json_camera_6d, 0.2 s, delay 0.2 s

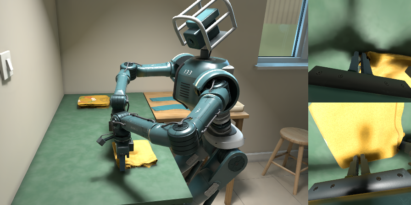R -157 193 1171, -2 94 33, 18 33 -93, 8. L -130 264 1053, -3 94 33, -19 -33 92, 9. Base. Camera 616, 3 -94 -33
{"right": {"position": [-0.157, 0.193, 1.171], "rotation": [0.983, -0.042, 0.181, 0.184, 0.326, -0.927], "gripper": 0.008}, "left": {"position": [-0.130, 0.264, 1.053], "rotation": [-0.982, 0.032, -0.186, -0.186, -0.334, 0.924], "gripper": 0.009}, "base": [0.000, 0.000, 0.000]}

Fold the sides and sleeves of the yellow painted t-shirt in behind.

{"right": {"position": [-0.158, 0.210, 1.177], "rotation": [0.983, -0.041, 0.180, 0.184, 0.325, -0.928], "gripper": 0.009}, "left": {"position": [-0.130, 0.270, 1.055], "rotation": [-0.982, 0.032, -0.186, -0.186, -0.334, 0.924], "gripper": 0.009}, "base": [0.000, 0.000, 0.000]}
